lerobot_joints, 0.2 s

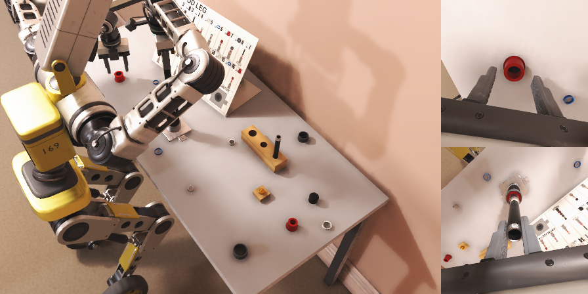R joints 128 16 -95 100 -53 89 -75, 334 0 301, 0 0 -100, 38 92 0, 20. L joints 97 88 -112 132 -99 79 -68, 293 334 52, -1 0 -100, 92 -39 -1, 55. Torso joints 270. Base. Camera -117 -929 1186, 35 51 -78, 82 -57 0
{"right_j1.pos": 127.7, "right_j2.pos": 15.6, "right_j3.pos": -95.1, "right_j4.pos": 100.2, "right_j5.pos": -53.4, "right_j6.pos": 89.4, "right_j7.pos": -74.8, "right_grip.pos": 19, "left_j1.pos": 97.1, "left_j2.pos": 87.7, "left_j3.pos": -111.9, "left_j4.pos": 131.7, "left_j5.pos": -99.5, "left_j6.pos": 79.3, "left_j7.pos": -68.2, "left_grip.pos": 50, "t1.pos": 270.2, "forward.pos": 0.0, "left.pos": 0.0, "turn_left.pos": 0.0}

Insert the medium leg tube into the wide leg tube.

{"right_j1.pos": 125.6, "right_j2.pos": 15.8, "right_j3.pos": -96.5, "right_j4.pos": 103.1, "right_j5.pos": -55.9, "right_j6.pos": 86.5, "right_j7.pos": -73.4, "right_grip.pos": 0, "left_j1.pos": 97.1, "left_j2.pos": 87.6, "left_j3.pos": -111.9, "left_j4.pos": 131.7, "left_j5.pos": -99.5, "left_j6.pos": 79.3, "left_j7.pos": -68.2, "left_grip.pos": 50, "t1.pos": 270.2, "forward.pos": 0.0, "left.pos": 0.0, "turn_left.pos": 0.0}
